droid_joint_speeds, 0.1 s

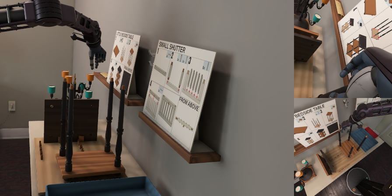R joints 108 26 -113 83 111 -41 -4, 578 -4 485, -1 0 -100, 59 81 0, 18, tips 12 18 104, 13 61 105, 5 36 62, -8 34 55, -18 33 50. Torso joints 903. Base. Camera 271 -1473 707, 36 91 -23, 93 -35 9

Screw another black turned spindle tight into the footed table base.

[-0.51, -0.55, 0.32, -1.49, 0.44, -0.38, -1.03, 0.82, -0.010, 0.027, 0.000, 0.000, -0.023, 0.000, 0.000, 0.000, -0.021, 0.000, 0.000, 0.000, 0.000, 0.000, 0.000, -0.001, 0.000, 0.000, 0.00]
